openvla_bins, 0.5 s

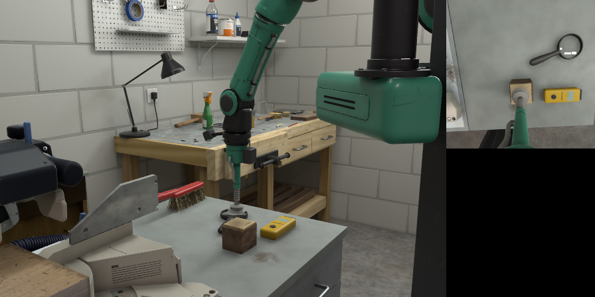R 34 157 1106, 1 98 21, 56 -18 81, 40. Camera 1272, -1 -98 -20

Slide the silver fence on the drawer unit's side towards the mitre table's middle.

56 106 101 152 129 123 255
